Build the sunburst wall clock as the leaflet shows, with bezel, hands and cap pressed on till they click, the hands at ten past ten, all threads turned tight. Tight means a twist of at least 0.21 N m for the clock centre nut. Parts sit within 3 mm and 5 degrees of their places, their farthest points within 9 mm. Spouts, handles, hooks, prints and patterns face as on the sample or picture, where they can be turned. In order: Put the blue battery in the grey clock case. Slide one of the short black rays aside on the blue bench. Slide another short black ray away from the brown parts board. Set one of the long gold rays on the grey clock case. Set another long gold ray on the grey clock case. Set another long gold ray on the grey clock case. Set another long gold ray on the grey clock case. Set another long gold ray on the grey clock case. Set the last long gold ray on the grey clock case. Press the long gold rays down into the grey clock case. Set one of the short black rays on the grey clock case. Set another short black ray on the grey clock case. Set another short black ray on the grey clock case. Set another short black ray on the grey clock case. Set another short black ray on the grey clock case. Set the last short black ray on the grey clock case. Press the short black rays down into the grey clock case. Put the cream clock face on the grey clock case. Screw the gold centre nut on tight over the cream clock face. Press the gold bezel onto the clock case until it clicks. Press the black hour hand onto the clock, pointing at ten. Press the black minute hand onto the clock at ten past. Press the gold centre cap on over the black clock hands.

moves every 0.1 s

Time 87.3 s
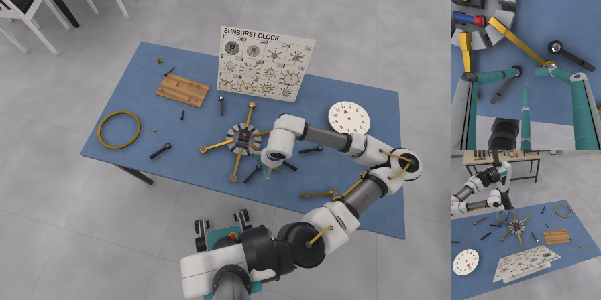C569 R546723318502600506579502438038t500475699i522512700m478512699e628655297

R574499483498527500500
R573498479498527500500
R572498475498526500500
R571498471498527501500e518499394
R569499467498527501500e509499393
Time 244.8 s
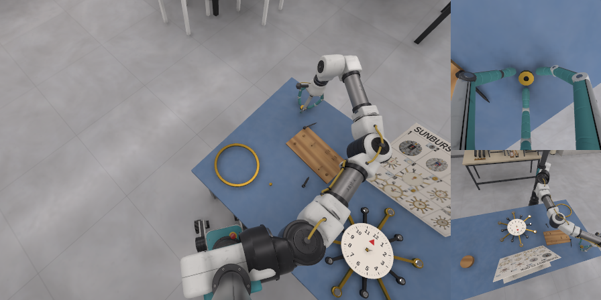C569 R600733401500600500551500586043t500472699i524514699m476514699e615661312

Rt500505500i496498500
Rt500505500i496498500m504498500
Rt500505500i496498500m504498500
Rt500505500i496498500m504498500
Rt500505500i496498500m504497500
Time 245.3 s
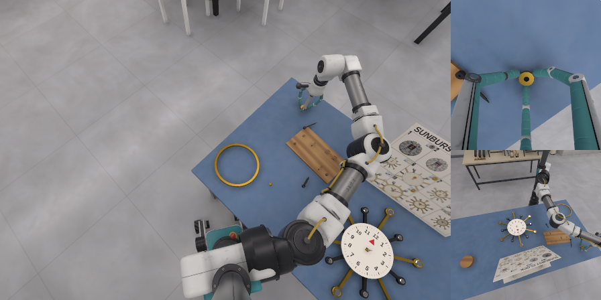C569 R600733401500600500551500586029t500480699i519511699m482511699e615661312

Rt500505500i496498500m504497500
Rt500501500i500499500m500499500
Rt500504498i494496498m506496498
Rt500508497i489493496m511493496
Rt500512496i486492495m515491495
Rm514492495
hold
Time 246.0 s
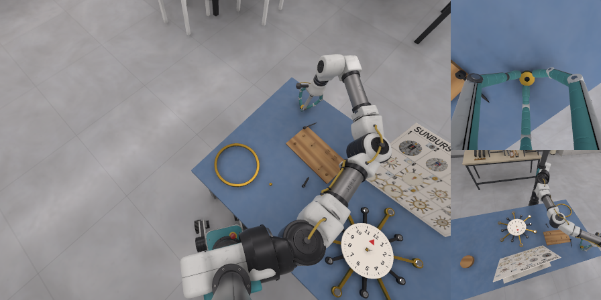C569 R600733401500600500551500586023t500483699i517510699m484509699e615661312

Rt500510497
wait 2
R499494498
R499488498
R499477499
R499469499
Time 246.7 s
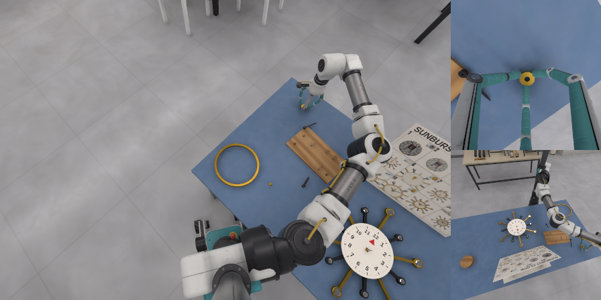C569 R600730401500600500551500586023t500483699i517510699m484509699e615660312

R499469499
R499476498
R499485498
hold
R499496499
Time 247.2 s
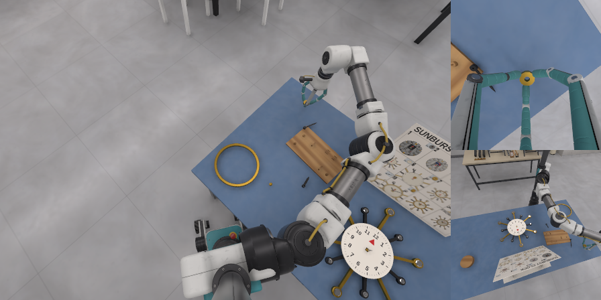C569 R600722401500600500551500586023t500483699i517510699m484509699e615657312

hold
hold
Ri486492495m514494495 B500502496
B499509484
B499519467
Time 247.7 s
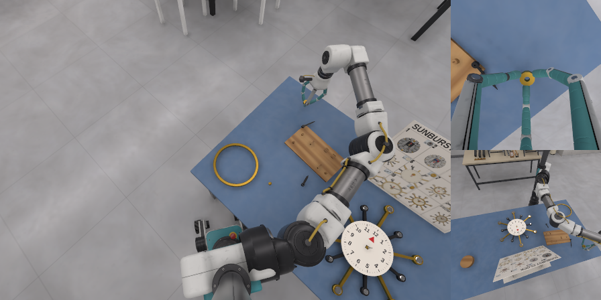C569 R599722400500600500551500586023t500484699i517510699m485510699e612657313

B499530450
B500537438
B500541431
B500541430
B499538434
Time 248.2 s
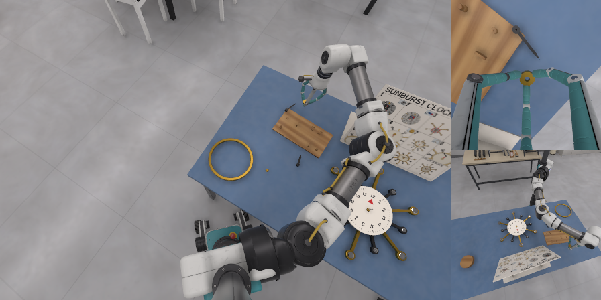C569 R598721401501600500551500586023t500484699i517510699m485510699e613657312

B499532444
B499523458
B500512476
hold
hold
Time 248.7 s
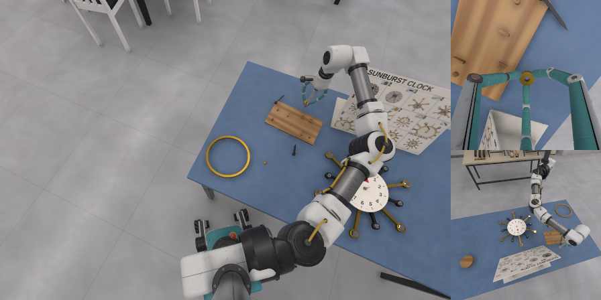C569 R601722402500600500551500586023t500484699i517510699m485510699e616657313

hold
hold
hold
hold
hold
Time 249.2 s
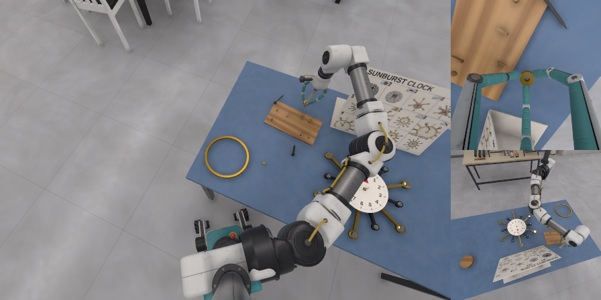C569 R600722401500600500551500586023t500484699i517510699m485510699e614657312

hold
hold
hold
R499493498
R499488497
R501486493
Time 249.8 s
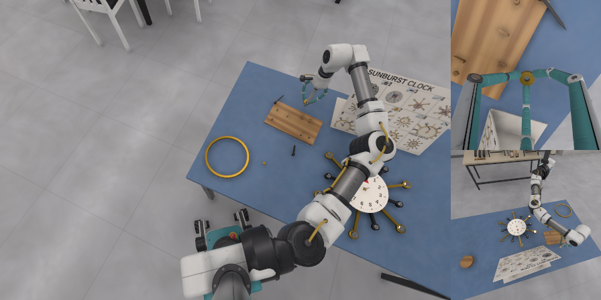C569 R599721401500600500551500586023t500484699i517510699m485510699e615657312

R505488487
R512493474500501500500t500509498i485493495m514492495
R518496461500502500500
R525498445
R530498435500502500500
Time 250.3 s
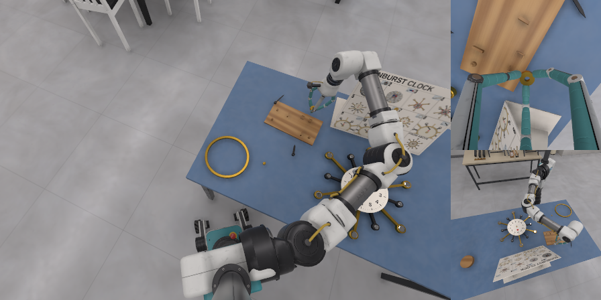C569 R605718390501600500552499585023t500484699i516511699m484509699e624656302

R533498428500503500500
R533498426
R533498426499503501500
R533498426499503501500t500509497i486491495m515494495
R533499426
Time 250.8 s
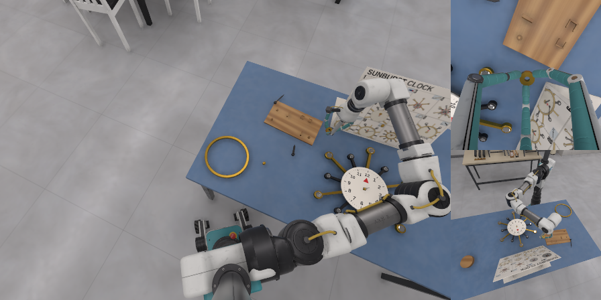C569 R620718358500600501556499583023t500484699i517510699m485509699e639654273

R533498426499503500500e516491426
R533498426499503500500e511493424
R533498426
R533499426499503501500
R534499426
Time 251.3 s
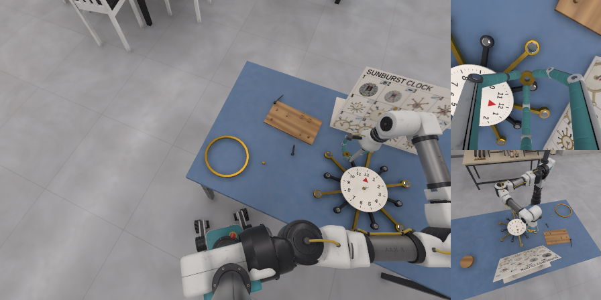C569 R634718328500600501559499581023t500484699i517510699m485510699e643651242

R534499426499503500500e490492426
R533499428500503500500e486496430
R530498433e484499438
R526498442500502500500e484500448
R520499456e487499463
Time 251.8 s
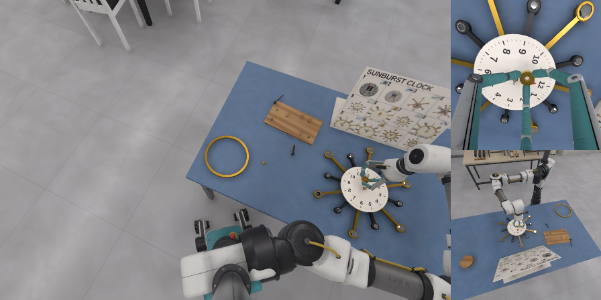C569 R648718301500600501562499579023t500484699i517510699m485510699e638648213

R513499470499501500500e491500476
R507499484499501500500
hold
hold
R499498499
hold
